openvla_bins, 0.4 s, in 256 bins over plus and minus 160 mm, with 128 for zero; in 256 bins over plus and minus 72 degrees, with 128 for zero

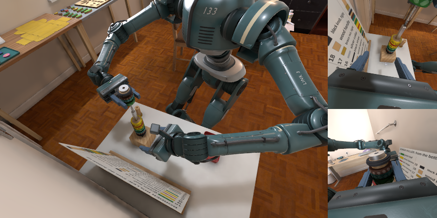R -114 -30 546, 74 50 -46, -67 62 -41, 49. L -48 107 566, -61 6 79, 56 -68 48, 74. Base. Camera 728, -8 -61 -79

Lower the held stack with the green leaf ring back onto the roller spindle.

130 146 151 128 128 128 90 128 128 128 128 128 128 172 128 128 128
